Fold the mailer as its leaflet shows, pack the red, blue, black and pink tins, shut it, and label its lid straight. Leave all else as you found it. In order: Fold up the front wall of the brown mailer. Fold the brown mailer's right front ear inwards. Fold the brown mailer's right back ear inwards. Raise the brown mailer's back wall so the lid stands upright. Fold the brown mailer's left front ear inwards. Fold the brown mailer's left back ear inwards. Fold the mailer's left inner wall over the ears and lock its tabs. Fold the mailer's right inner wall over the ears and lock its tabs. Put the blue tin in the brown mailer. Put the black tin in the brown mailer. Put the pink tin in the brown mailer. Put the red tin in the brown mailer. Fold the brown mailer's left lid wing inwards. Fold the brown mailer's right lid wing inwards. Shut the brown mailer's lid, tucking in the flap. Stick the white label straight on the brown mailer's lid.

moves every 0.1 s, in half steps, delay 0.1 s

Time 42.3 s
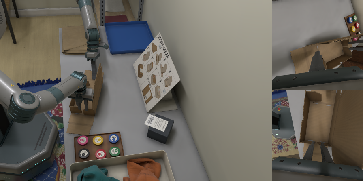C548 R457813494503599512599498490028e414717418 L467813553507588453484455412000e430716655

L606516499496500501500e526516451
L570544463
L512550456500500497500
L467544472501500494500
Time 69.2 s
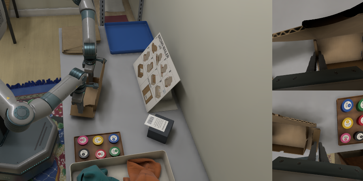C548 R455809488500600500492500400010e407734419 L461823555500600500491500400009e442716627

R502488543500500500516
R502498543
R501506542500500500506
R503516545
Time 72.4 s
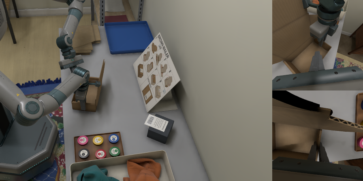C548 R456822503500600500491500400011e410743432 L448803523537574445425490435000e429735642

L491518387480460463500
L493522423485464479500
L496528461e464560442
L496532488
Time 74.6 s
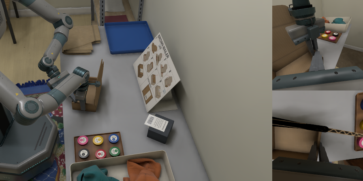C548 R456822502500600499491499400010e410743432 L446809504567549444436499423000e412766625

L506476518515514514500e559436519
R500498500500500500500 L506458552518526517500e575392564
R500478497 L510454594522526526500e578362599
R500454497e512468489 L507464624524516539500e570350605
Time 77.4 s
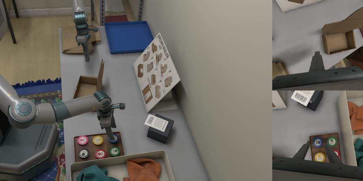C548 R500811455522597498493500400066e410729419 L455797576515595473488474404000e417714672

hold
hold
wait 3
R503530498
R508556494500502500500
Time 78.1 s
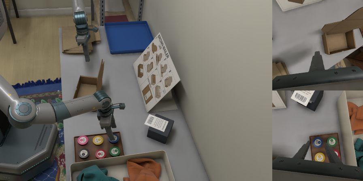C548 R500811455522597498493500400066e410729419 L455797576515595473488474404000e417714672

R511572494
R511564494 L500500500
R506544498
R502526499
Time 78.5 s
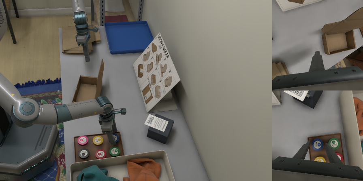C548 R502821454522598498492500400066e411733423 L455797576515595473488474404000e417714672

hold
hold
L497502500
R499500498500502500483
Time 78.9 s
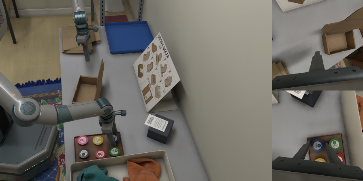C548 R503823454522597498492500400066e411735425 L455797576515595473488474404000e417714672

hold
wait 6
R497500500
hold
hold
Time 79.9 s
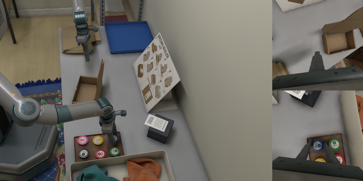C548 R503823454522597498491500400055e411735425 L455797576515595473488474404000e417714672

R490458503
R479422508e494460462
R447410522e480456443 Le506490498
R413428537
R384454549
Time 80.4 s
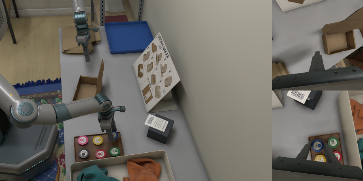C548 R501816454523597498491500400055e410731420 L455797576515595473488474404000e417714672

R373468554
R369474555
R366478557e459498458
R366476557
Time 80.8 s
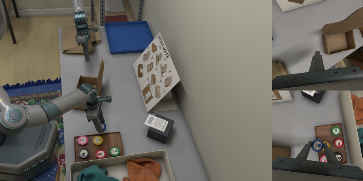C548 R482807463523597498491500400055e402729410 L455797576515595473488474404000e417713672

R369478562
R388482578
R413486597
R454492619
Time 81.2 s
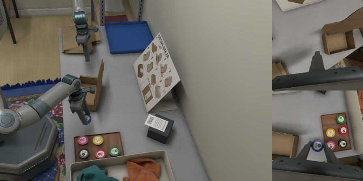C548 R463803472523597498491500400055e397730406 L455797576515595473488474404000e417713672

R488498631e569526586
R514502639e579526606
R525504641e579520613
R528504641e574520620
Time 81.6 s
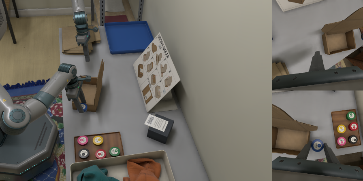C548 R458802491522598498491500400055e405735417 L455797576515595473488475404000e417713672

R529502640e569516623
R529504640e564512627
R529504640
R529504640
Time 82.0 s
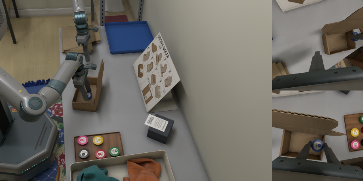C548 R463803513522598498491500400055e416738436 L455797576515595473488474404000e417713672

R528510636
R524538609
R517572580
R508594544e491534552
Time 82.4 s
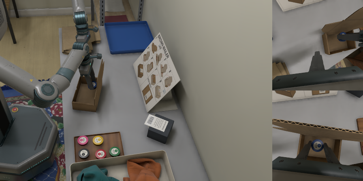C548 R467804534522598497491499400055e422740456 L455797576515595473488474404000e417713672

R503598520
R500580503
R497560500502498499500
R498538497
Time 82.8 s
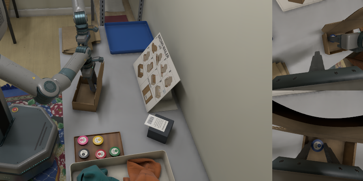C548 R469818540522598498491500400055e420746464 L455797576515595473488474404000e417713672

R499522498502500499510
hold
R499504498500500500500
hold
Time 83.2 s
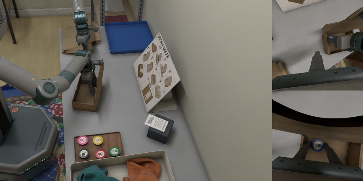C548 R469823540522597498491500400065e419748464 L455797576515595473488474404000e417713672

hold
hold
R494468499
R493434498
R489400486
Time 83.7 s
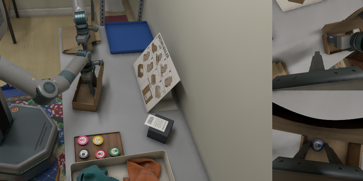C548 R469823540522598498491500400065e419748464 L455797576515595473488474404000e417713672

R486390468e522448456
R480410435e509454428
R475442402e492466402
R471474377500500500500e473478383
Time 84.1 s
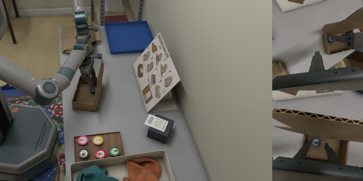C548 R467807536523597498491500400065e422742458 L455797576515595473488474404000e417713672

R470490365
R469496361
R468498362
R468498362
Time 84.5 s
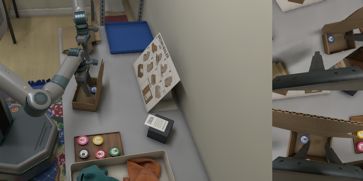C548 R463803517523597498491500400065e416739439 L455797576515595473488474404000e417713672

R466500361e437472382
R468500359e434466384
R471500360
R475502359
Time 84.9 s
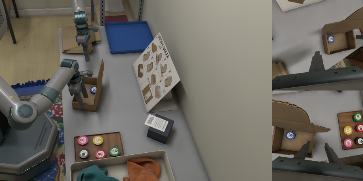C548 R458803495523597498492500400065e406736420 L455797576515595473488474404000e417713672

R482504361
R494510360
R506516361
R516522361e439464438
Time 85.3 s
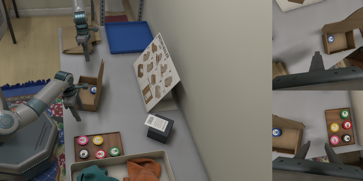C548 R456803474523597498491500400065e394731404 L455797576515595473488474404000e417713672

R523524363e446464448
R526524364e452468456
R526524364e457472462
R528524363e461476467
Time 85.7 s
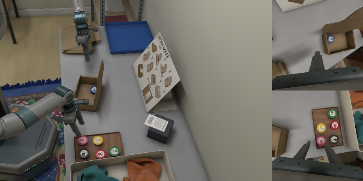C548 R459807452522597498491500400065e384726395 L455797576515595473488474404000e417713672

R525522369e468478474
R519516404
R510510446
hold
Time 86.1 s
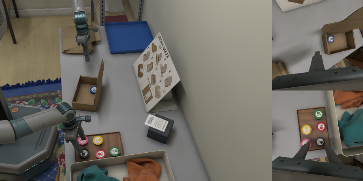C548 R463810432522597499491500400065e379723390 L455797576515595473488474404000e417713672

hold
hold
hold
hold
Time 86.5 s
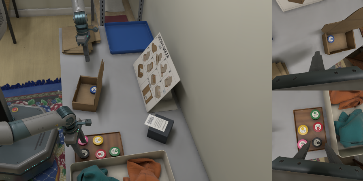C548 R464811429523597498491500400065e378723389 L455797576515595473488474404000e417713672

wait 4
R504530502
R508556504
R510572503
R511566502
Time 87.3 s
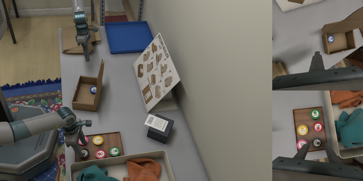C548 R464814430522597498491500400065e379724390 L455797576515595473488475404000e417713672

R508544501
R503526500
hold
hold
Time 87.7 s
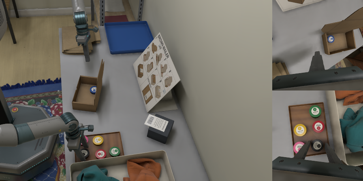C548 R466822430522597498491500400065e380728393 L455797576515595473488475404000e417713672

hold
R498500501500500500485
hold
hold
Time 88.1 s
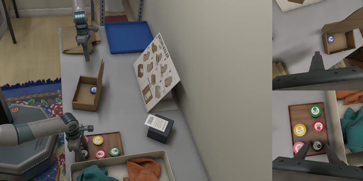C548 R466823430522597498491500400063e380729393 L455797576515595473488475404000e417713672

hold
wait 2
R498458507
R494422519
R487410552
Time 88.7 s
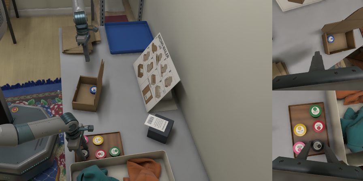C548 R466822430522597498491500400055e380728393 L455797576515595473488475404000e417713672

R474426589e521478502
R467450617
R465462631
R464470636
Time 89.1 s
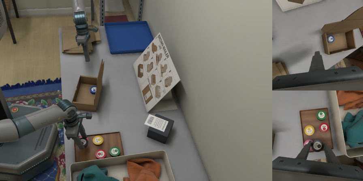C548 R463809440523597498491500400055e382725392 L454797576515595473488475404000e417713672

R464472636
R467474637500500500500
R472476637e568522562
R486482640e578524574
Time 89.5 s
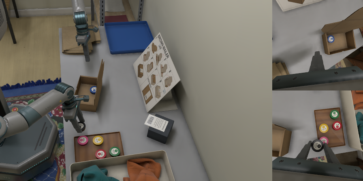C548 R458805462523597498491500400055e389728398 L455797576515595473488475404000e417713672

R502488640e585524588
R518496641e587528600
R529500640e585528611
R535504638e581524616
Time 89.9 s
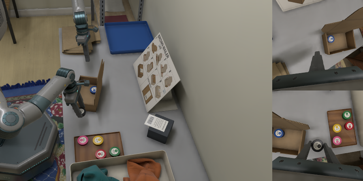C548 R457802483522597498491500400055e401733411 L455797576515595473488475404000e417713672

R538504639e577520620
R537506637e572516624
R534512634
R528542609
